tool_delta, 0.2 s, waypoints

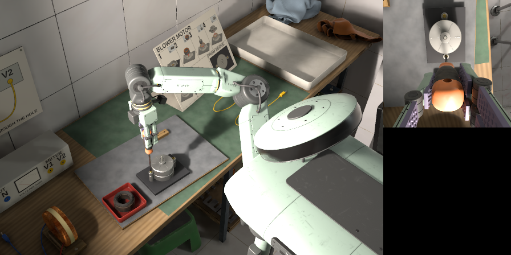R -144 1051 1033, 5 100 2, 61 -2 -79, 31. Base. Camera 2148, 0 70 72, 100 0 0

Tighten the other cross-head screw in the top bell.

R499499497501500478469
